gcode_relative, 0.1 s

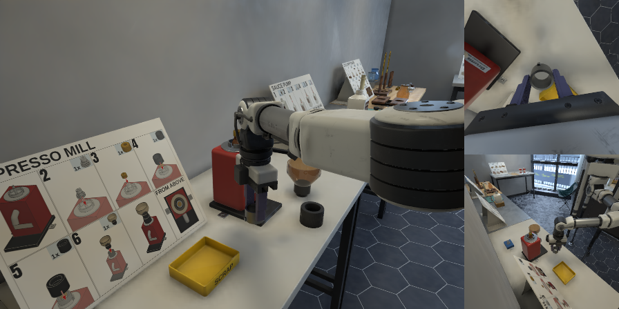R 739 29 92, -1 1 -100, -75 66 1, 44. Camera 524 583 471, 41 -83 -38, -90 -44 -1

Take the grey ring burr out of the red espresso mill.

G91 G1 X0.1 Y-0.3 Z-13.8 A0.0 B0.3 C-0.6 S37.7
